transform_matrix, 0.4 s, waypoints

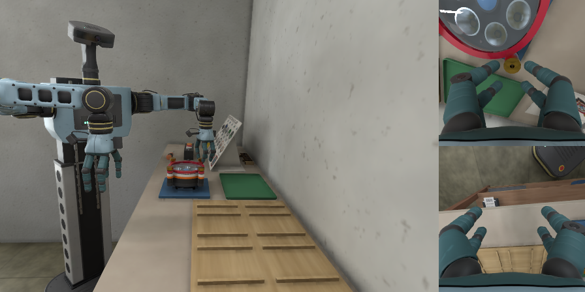R 501 -163 162, 2 0 -100, -66 75 -1, 87, tips 19 -52 131, 19 52 131, -19 52 131, -19 -52 131. L 428 318 124, 0 1 -100, -93 36 0, 35, tips 18 26 131, 19 -26 131, -19 -23 130, -19 23 130. Base. Camera 1146 -446 422, -62 75 -23, 76 65 5
right matrix: -0.751 -0.660 0.015 0.501 -0.660 0.751 0.005 -0.163 -0.015 -0.007 -1.000 0.162; gripper: 0.087; thumb: 0.019 -0.052 0.131; index: 0.019 0.052 0.131; middle: -0.019 0.052 0.131; ring: -0.019 -0.052 0.131
left matrix: -0.363 -0.932 0.000 0.428 -0.932 0.363 0.006 0.318 -0.005 0.002 -1.000 0.124; gripper: 0.035; thumb: 0.018 0.026 0.131; index: 0.019 -0.026 0.131; middle: -0.019 -0.023 0.130; ring: -0.019 0.023 0.130
base: 0.000 0.000 0.000

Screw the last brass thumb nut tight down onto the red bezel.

right matrix: -0.754 -0.656 0.005 0.501 -0.656 0.754 0.003 -0.163 -0.006 -0.001 -1.000 0.162; gripper: 0.088; ring: -0.019 -0.052 0.132
left matrix: -0.130 -0.991 0.007 0.423 -0.991 0.130 0.006 0.319 -0.006 -0.006 -1.000 0.123; index: 0.019 -0.025 0.131; middle: -0.019 -0.024 0.131; ring: -0.019 0.025 0.131
